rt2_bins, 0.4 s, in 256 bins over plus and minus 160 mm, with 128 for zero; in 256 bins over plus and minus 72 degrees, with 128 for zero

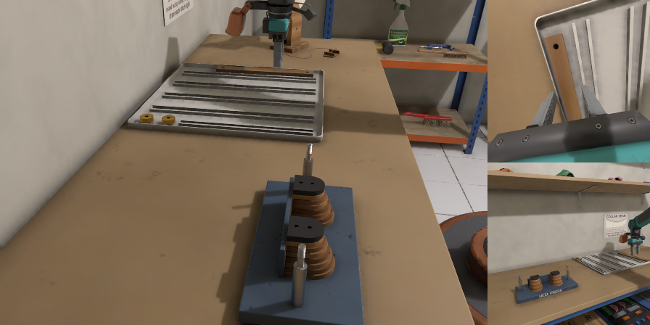R 724 -297 847, 0 -4 -100, -3 100 -4, 48. Camera 589 957 1213, 16 -86 -48, -98 -18 1

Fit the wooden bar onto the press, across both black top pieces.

0 127 129 116 128 128 128 184
